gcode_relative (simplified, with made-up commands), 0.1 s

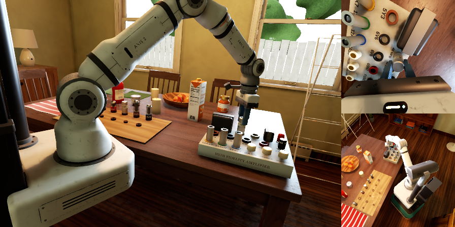R 659 -160 114, 1 0 -100, 59 81 0, 31. Base. Camera -117 -536 400, 65 69 -32, 74 -67 6

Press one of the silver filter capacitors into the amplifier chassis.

G91 G1 X0.0 Y0.0 Z0.0 A0.0 B0.0 C0.0 S41.9
